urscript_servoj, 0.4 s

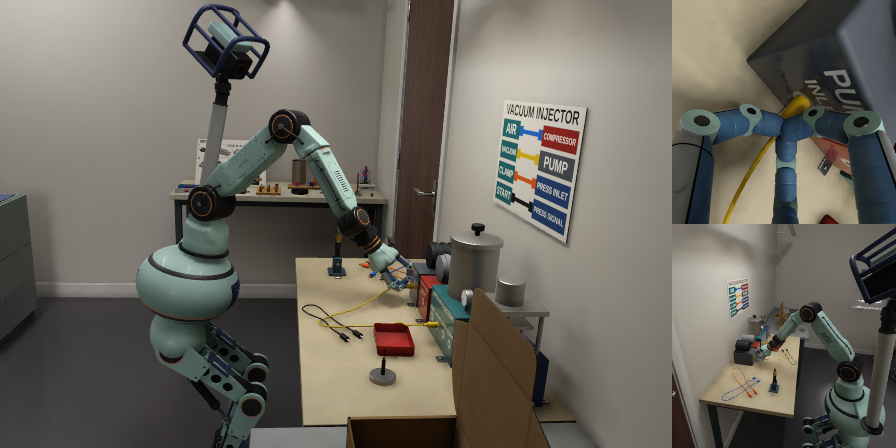R joints 28 31 105 102 18 -57, 564 -252 851, 64 -7 -76, 29 -90 33, 0, tips 0 -9 133, 5 3 130, -7 6 134. Torso joints 196. Base. Camera 206 -1767 1439, 9 96 -25, 100 -8 4
servoj([0.4945, 0.5373, 1.8294, 1.7854, 0.3148, -0.9989])
rq_move(255)
set_thumb([0.000, -0.009, 0.133])
set_index([0.005, 0.003, 0.130])
set_middle([-0.007, 0.006, 0.134])
set_torso([0.196])
set_base([0.000, 0.000, 0.0000])

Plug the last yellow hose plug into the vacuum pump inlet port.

servoj([0.4927, 0.5418, 1.8196, 1.7929, 0.3162, -1.0039])
rq_move(216)
set_thumb([0.000, 0.012, 0.114])
set_index([-0.016, -0.009, 0.107])
set_middle([0.020, -0.011, 0.102])
